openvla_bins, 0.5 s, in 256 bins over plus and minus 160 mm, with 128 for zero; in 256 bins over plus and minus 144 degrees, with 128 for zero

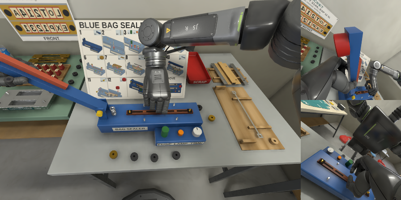R 35 27 434, 0 69 73, 7 73 -68, 0, tips 18 36 107, 19 58 108, 6 44 74, -10 40 66, -22 39 59. L -294 -63 308, 98 9 17, 4 77 -64, 16, tips 15 -25 124, 15 -66 126, 6 -45 62, -10 -43 55, -22 -41 51. Base. Head -4 40. Camera 444, 2 -64 -77

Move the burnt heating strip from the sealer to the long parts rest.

127 132 132 128 128 129 0 128 128 128 128 128 128 128 128 128 128 128 128 128 128 128 128 128 128 128 128 128 3 128 128 128 128 128 128 128 128 128 128 128 128 128 128 128 128 128 128 128 128
